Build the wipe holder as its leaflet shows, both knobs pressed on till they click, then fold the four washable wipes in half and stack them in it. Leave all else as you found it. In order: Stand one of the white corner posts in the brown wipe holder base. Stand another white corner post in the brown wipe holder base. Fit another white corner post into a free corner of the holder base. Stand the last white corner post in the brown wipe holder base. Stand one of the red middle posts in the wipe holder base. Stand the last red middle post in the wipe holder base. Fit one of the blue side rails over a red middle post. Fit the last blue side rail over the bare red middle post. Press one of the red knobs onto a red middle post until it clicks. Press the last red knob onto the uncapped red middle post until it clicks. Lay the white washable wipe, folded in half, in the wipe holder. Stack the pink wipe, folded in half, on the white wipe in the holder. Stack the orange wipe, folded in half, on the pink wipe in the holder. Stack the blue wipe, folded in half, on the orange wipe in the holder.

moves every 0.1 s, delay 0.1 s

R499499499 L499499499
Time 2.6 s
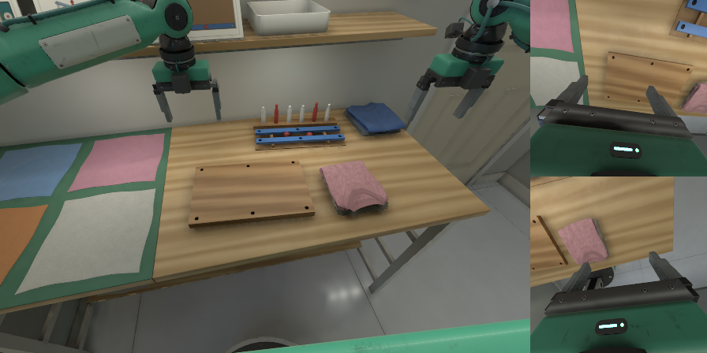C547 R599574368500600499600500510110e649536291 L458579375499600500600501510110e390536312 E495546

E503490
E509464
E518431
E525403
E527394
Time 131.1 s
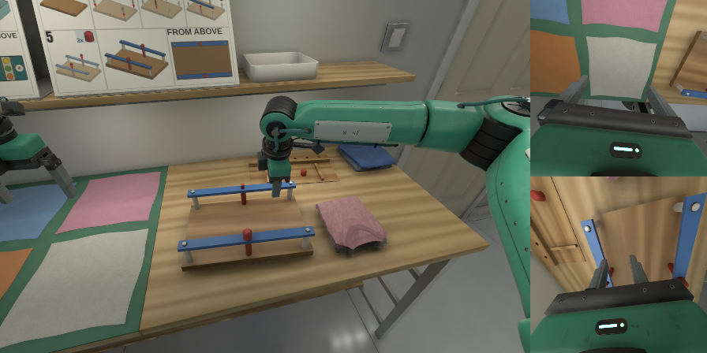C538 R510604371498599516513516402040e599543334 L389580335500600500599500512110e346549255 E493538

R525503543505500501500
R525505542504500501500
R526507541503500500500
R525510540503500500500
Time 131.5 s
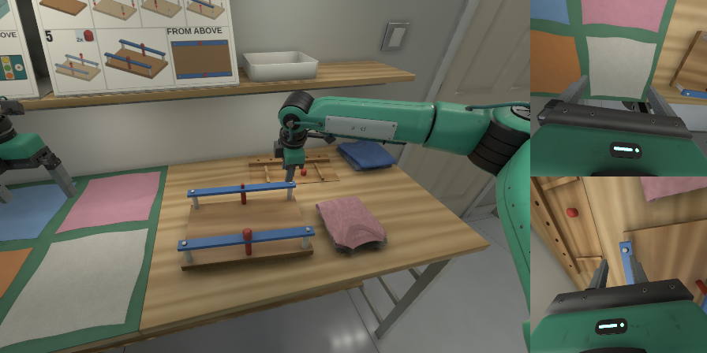C538 R520605389497598522513522403040e603545333 L389580335500600500599500512110e346548255 E493538

R524515537501500500500
R524520534499500500500
R523525531496500500500
R522528530493500499500
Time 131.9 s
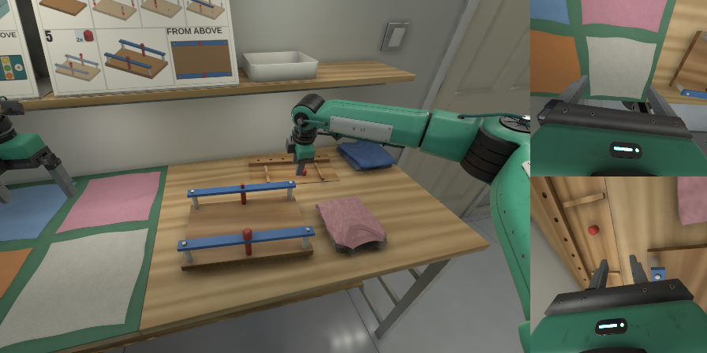C538 R530613404497598521513522403040e604550333 L389580335500600500599500512110e346548255 E493538

R520525532489500498500
R518520535487500498500
R511512529489500499500
R505507520492500499500
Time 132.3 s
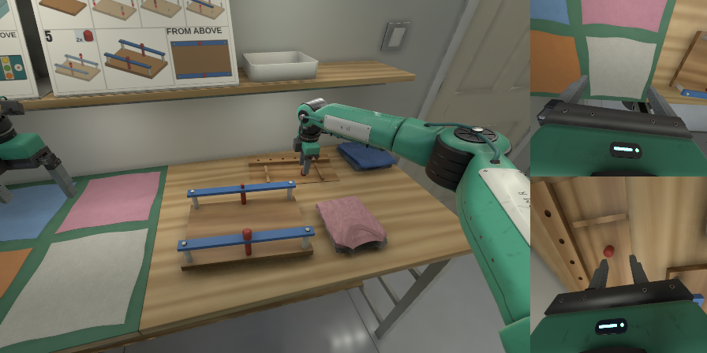C538 R537623418499600505513505401040e593557338 L389580335500600500599500512110e346548255 E493538

R502501510
hold
hold
hold
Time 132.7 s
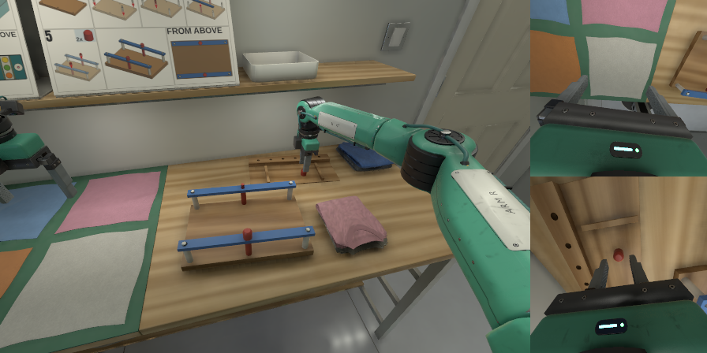C538 R538624422500600500513500401040e583560340 L389580335500600500599500512110e346548255 E493538

R501507499500501500500
R502514499
R502517499
R502513499
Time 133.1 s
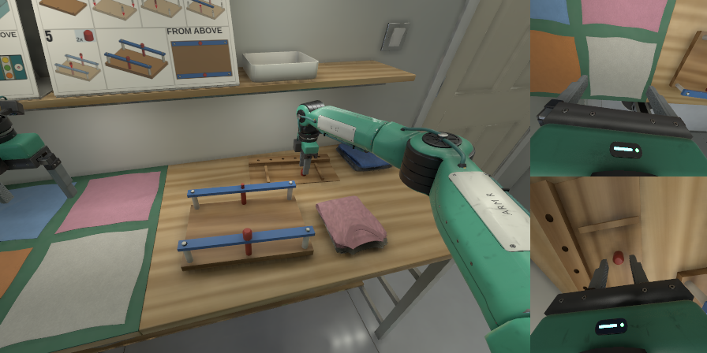C538 R538628422500600500512500401040e583561340 L389580335500600500599500512110e346548255 E493538

R501508498
hold
hold
R501499499500500500460
hold
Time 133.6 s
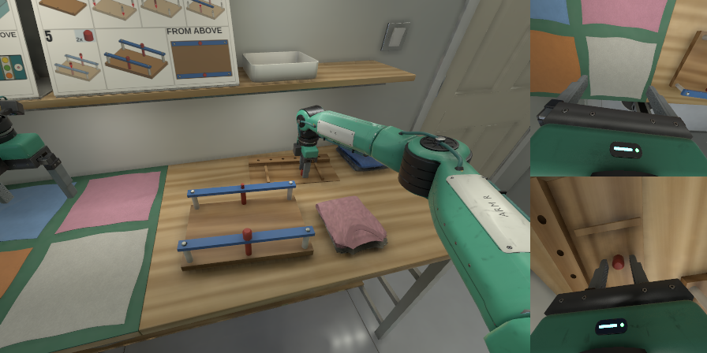C538 R538631422500600500512500401040e583563340 L389580335500600500599500512110e346548255 E493538

R500499499
hold
hold
hold
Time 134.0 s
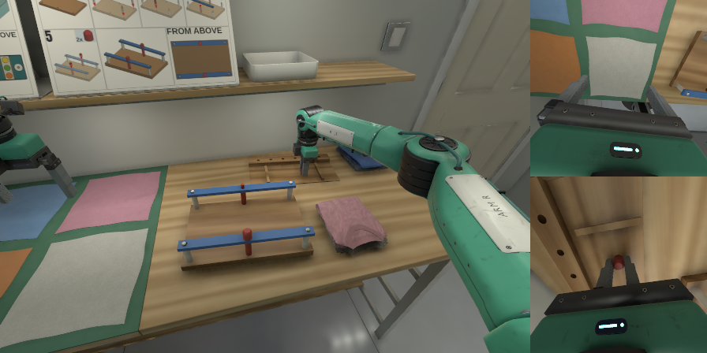C538 R538631422500600500512500401021e582563340 L389580335500600500599500512110e346548255 E493538

R500488497503500501500
R498478495506500501500
R492472489510500502500
R482474481513500502500
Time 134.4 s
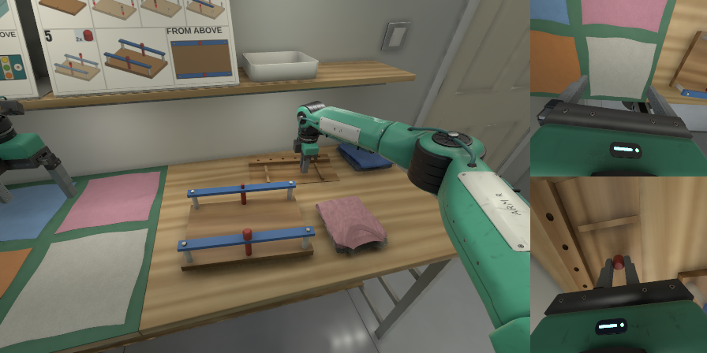C538 R537625421500600506512506401021e586561339 L389580335500600500599500512110e346548255 E493538

R473476474513500502500e523482492
R468478471510500502500e510482496
R466478471505500501500
R467477473502500500500
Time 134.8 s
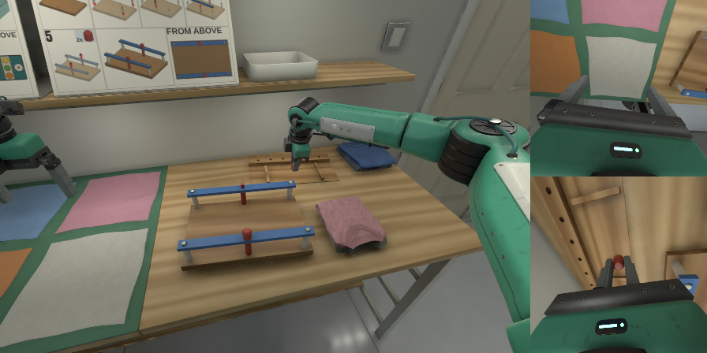C538 R526616411497597522512522403021e596552337 L389580335500600500599500512110e346548255 E493538

R467477474501500500500
R467479475
R465483474499500501500
R464487473497500500500
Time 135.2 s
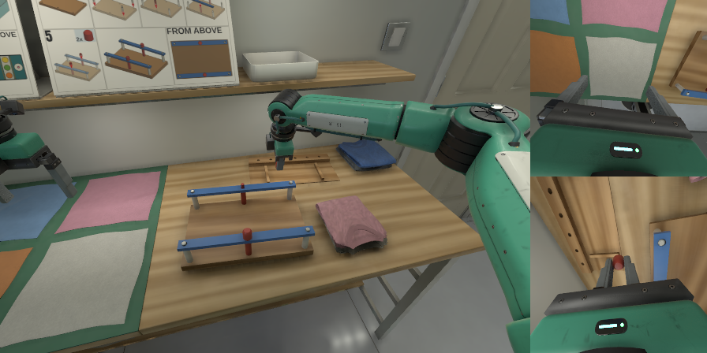C538 R511607400497597524512524404021e592546337 L389580335500600500599500512110e346548255 E493538

R463490471493500500500
R463492470489500499500
R464495469487500499500
R466499469488500498500
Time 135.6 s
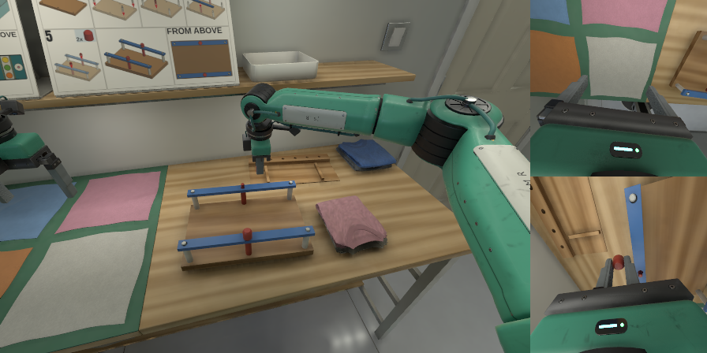C538 R496603389498599512512513401021e582544339 L389580335500600500599500512110e346548255 E493538

R474503474490500499500
R483505481493500500500
R493503491
hold
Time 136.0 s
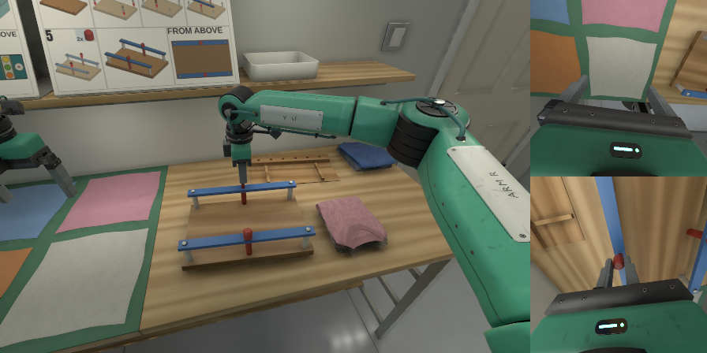C538 R486605379500600500512500401021e572546341 L389580335500600500599500512110e346548255 E493538

R501499499
hold
R501500499
R502501499500499499500
R503503499
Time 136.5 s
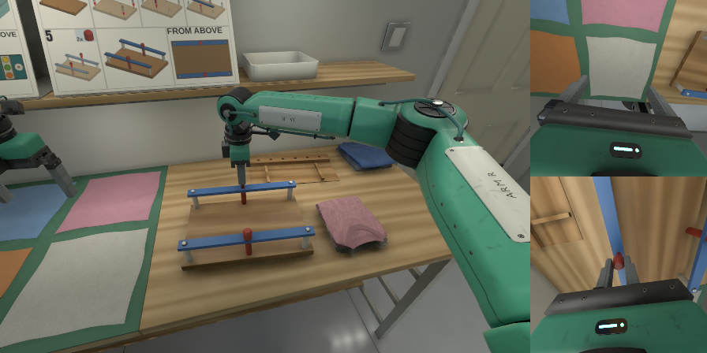C538 R486605379500600500512500401021e571546341 L389580335500600500599500512110e346548255 E493538

R502504499
R501504499501500500500
R501504499
R501505499
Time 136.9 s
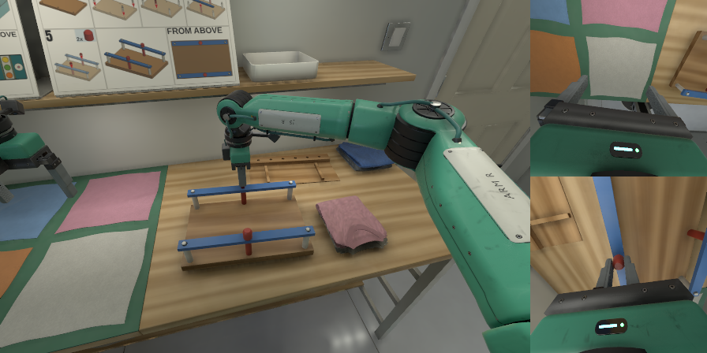C538 R486607379501600500513500401021e571547341 L389580335500600500599500512110e346548255 E493538

R501505499
R501505499
R501505500
R502505500e499501500
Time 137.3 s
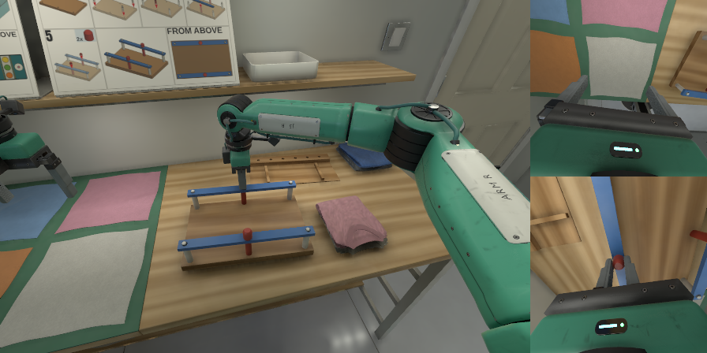C538 R486609379501600500513500401021e571548341 L389580335500600500599500512110e346548255 E493538

R502505499
R502507499
R501508500
R501509500
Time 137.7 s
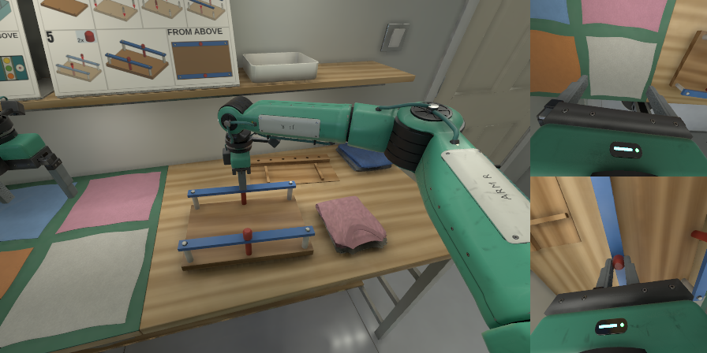C538 R486610379500600501513501401021e571548341 L389580335500600500599500512110e346548256 E493538

R502510500
hold
R502511500
hold
hold
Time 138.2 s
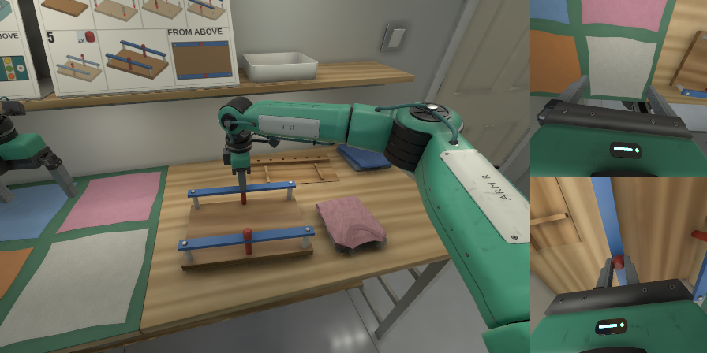C538 R486610380500600501513501401021e571548342 L389580336500600500599500512110e346549256 E493538

R502506499
R502503499500500500519
R502502499
hold
hold
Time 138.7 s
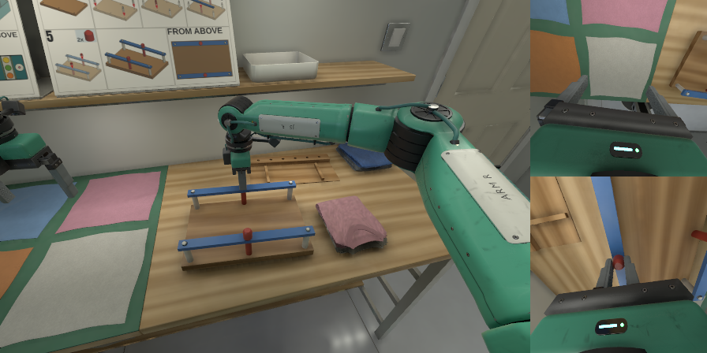C538 R486610379500600500513500401021e571548341 L389580335500600500599500512110e346548256 E493538

hold
hold
hold
R501498499
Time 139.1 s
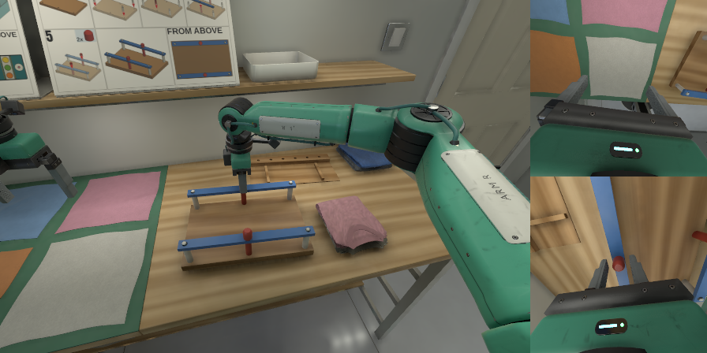C538 R486611379500600500513500401040e571548341 L389580335500600500599500512110e346548255 E493538

hold
hold
hold
E508501
E531503
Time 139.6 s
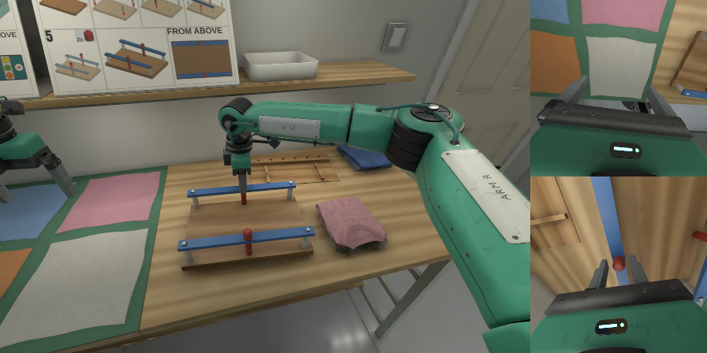C538 R486611379500600500513500401040e571548341 L389580335500600500599500512110e346548255 E493538

E565506
E598508
E620510
E624510
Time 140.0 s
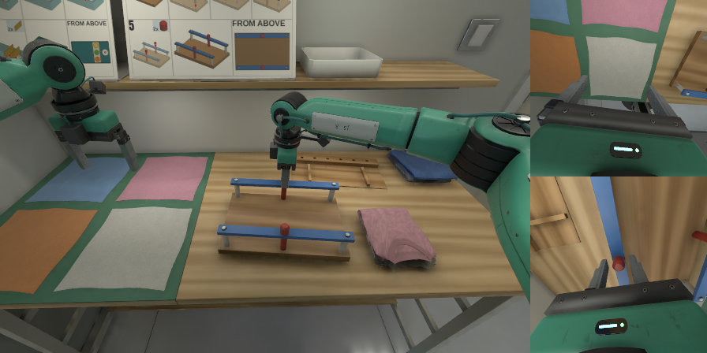C540 R526610378500600500486500401040e598547319 L421579362500600500599500486110e358548296 E509539

E609509
E576506
hold
hold
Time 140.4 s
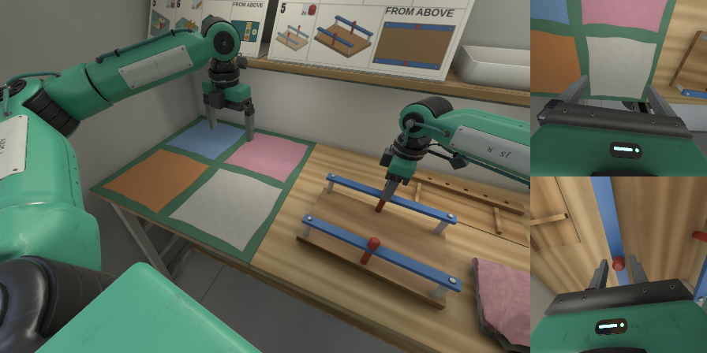C542 R586609355501600500446500416040e626547271 L483579384500600500584500446110e399547351 E533541

hold
R500499499
hold
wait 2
R500496498 L503500497500504500500
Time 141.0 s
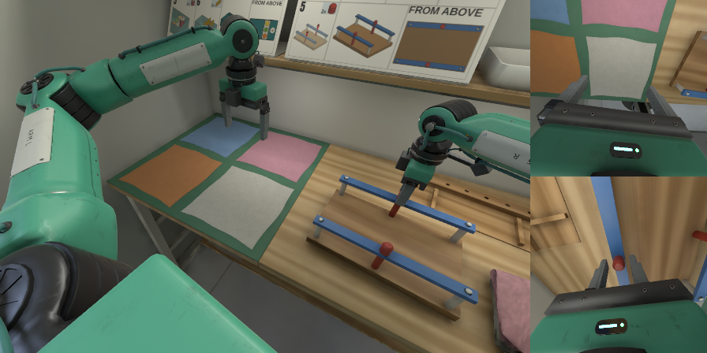C542 R590609352501600500443500418040e628547267 L489579385500600500582500443110e403547355 E535541

R500492498 L506502496500508500493
R500487499 L509504495500512500500
R500485499 L510505494500515500492
R499483498 L511505494501517500500
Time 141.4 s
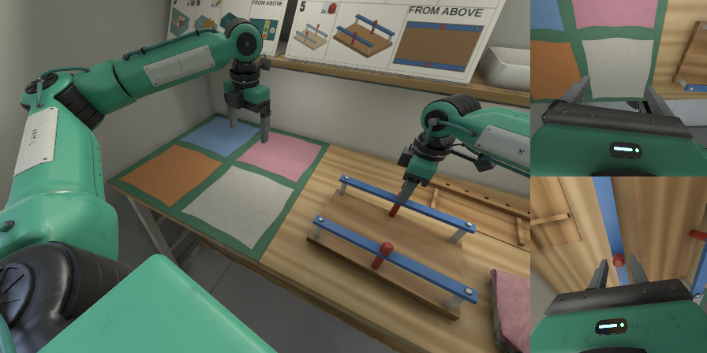C542 R590606353501600500443501418040e627545267 L492580384500600500574500433098e405547356 E535541

R498483497 L512505494501518500495
R497486495 L512505494500518500500
R495492493500501500500 L512506494500517500496
R491496491500502500500 L512506494500517500500
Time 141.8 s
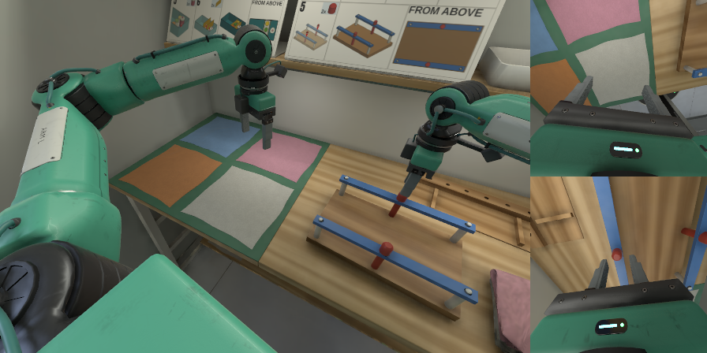C542 R589600352501600500443501418040e627542266 L496583382500600500554500416089e408548357 E535541

R488496489500503501500 L512506493500517500495e508498504
R486496488500504501500 L511505493500517500500
R485498487500504500500 L512505493501517500495
R486499488500503500500 L512506494500517500500
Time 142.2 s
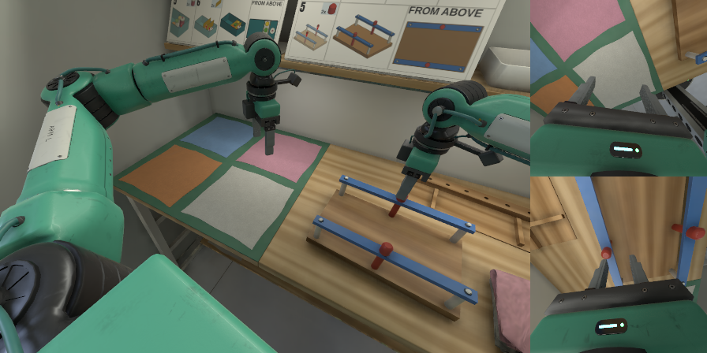C542 R584599348500600500439500421040e628541265 L501586380500600500532500405079e411548359 E535541

R487499489500503500500 L511506495500517500496
R488499489500504501500 L511505494500517500500
R487499489500504500500 L512506493500517500495
R488499490500503500500 L512505494500517499500
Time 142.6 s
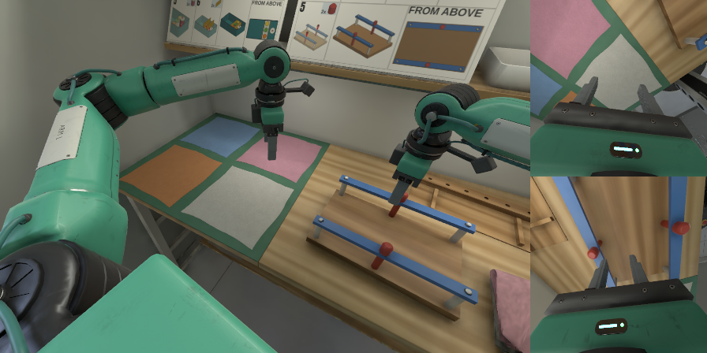C542 R579599343500600500435500424040e629540264 L506589378500600500508500400070e415549361 E535541

R487499490500503500500 L512505494500517499495
R487500490500503500500 L511506494501517500500
R487500489500503500500 L511506493501517500496
R488500490500503501500 L511505494500517500500e512499504
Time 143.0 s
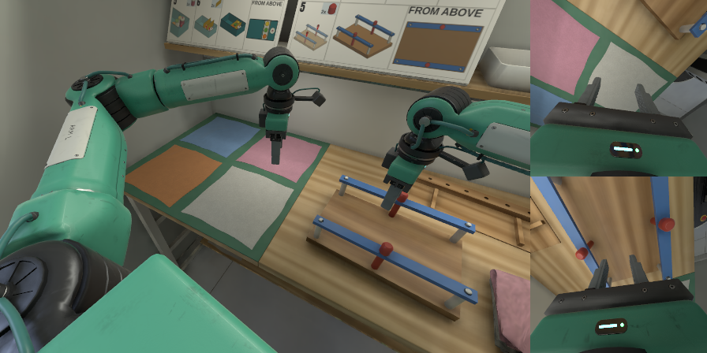C542 R573599340500600500431500427040e628539264 L511592376500600500483500401061e419550362 E535541

R487499490500504501500 L512505494500517500495
R487499490500504500500 L512506494500517500500
R487500490500503500500 L512506494500517500495
R487500490500503500500 L512505494500517500500
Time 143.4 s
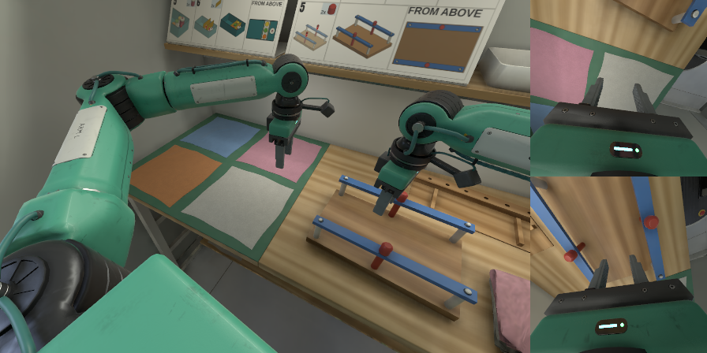C542 R568599336500600500428500431040e628539265 L515595374500600500459500409051e422550364 E535541

R487500490500503500500e497497502 L512505494500517500496
R487500490500503500500e495494503 L511506494501517500500
R487500490500503500500e496497503 L511506493501517500495
R486500490500504500500 L512506493500517500500
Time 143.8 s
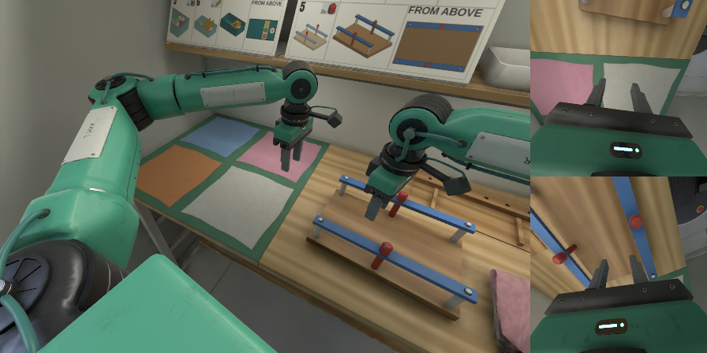C542 R562600332500600500425500434040e627537265 L520597372500600500438500421042e427551365 E535541

R487500491500504501500 L512505494500517500500
R490500493500503501500 L509504495500513499500
R493500494 L506503496500509499500
R495500496 L503501497500505500500
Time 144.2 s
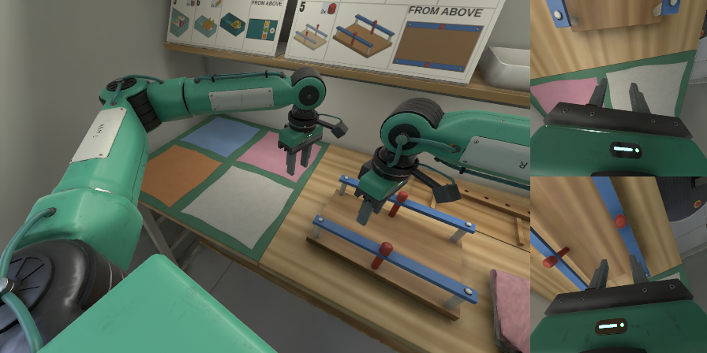C542 R558600330500600500422499438040e625536266 L524600370500600500423500436042e431553367 E535541

R498499498 L501499498500502500497
hold
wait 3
E492501
E469504
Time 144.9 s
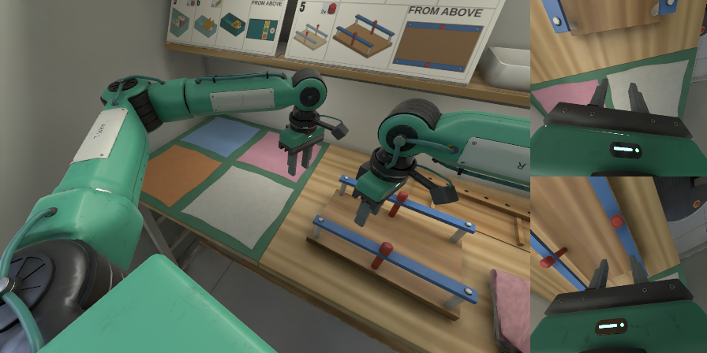C542 R557600329499600500422499438040e625536267 L525600370500600500421500439039e431553367 E535541

E435507
E402511
E381513
E379513
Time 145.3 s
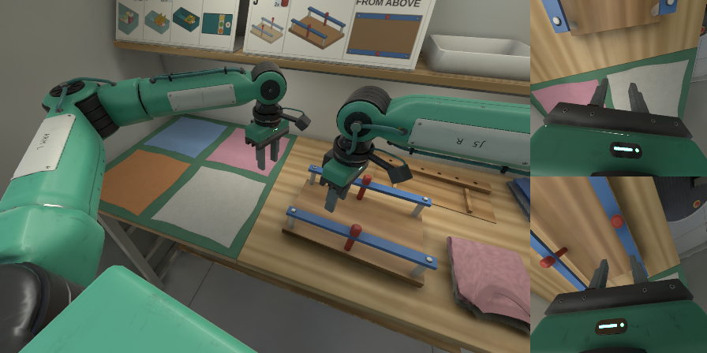C543 R536599338500600500436499423040e615536291 L496599372500600500435500424039e405552350 E524543

L501499499 E395511
E428508
hold
hold
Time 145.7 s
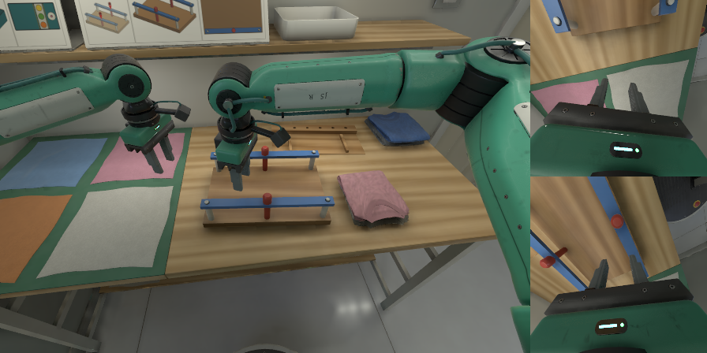C546 R485598342500600499477499403040e578535335 L435599355501600500476500403039e363552295 E498545

hold
hold
hold
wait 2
B501501506
